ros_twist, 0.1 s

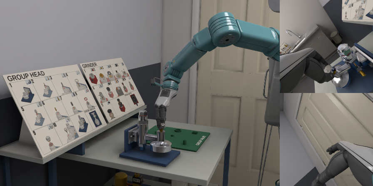R 311 -464 362, 94 33 -1, 32 -89 32, 96, tips 15 -12 123, 21 106 124, 4 106 125. L 374 581 140, 0 0 -100, 33 -94 0, 15, tips 16 -26 125, 15 -69 126, 7 -44 73. Base. Camera -304 1555 485, 62 -76 -19, -78 -63 1

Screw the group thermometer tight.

right_twist: {linear: {x: 0.000, y: 0.000, z: 0.000}, angular: {x: 0.00, y: 0.00, z: 0.00}}
right_gripper: {position: 0.096}
right_thumb: {thumb_x: 0.000, thumb_y: 0.000, thumb_z: 0.000}
right_index: {index_x: 0.000, index_y: 0.000, index_z: 0.000}
right_middle: {middle_x: 0.000, middle_y: 0.000, middle_z: 0.000}
left_twist: {linear: {x: -0.006, y: 0.010, z: -0.001}, angular: {x: 0.00, y: 0.00, z: -1.58}}
left_gripper: {position: 0.000}
left_thumb: {thumb_x: 0.000, thumb_y: 0.000, thumb_z: 0.000}
left_index: {index_x: 0.000, index_y: 0.000, index_z: 0.000}
left_middle: {middle_x: 0.000, middle_y: 0.000, middle_z: 0.000}
cmd_vel: {linear: {x: 0.000, y: 0.000}, angular: {z: 0.00}}
